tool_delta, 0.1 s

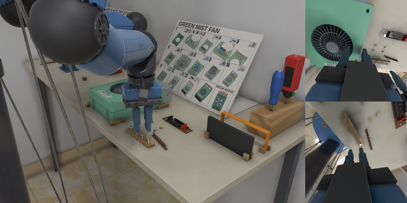R -29 383 661, 0 100 0, 96 0 27, 20. L -55 366 871, 0 100 1, 61 1 -79, 38. Base. Camera 451, 0 42 91, 100 0 0

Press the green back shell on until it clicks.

R500500500 L493487488 B500500500
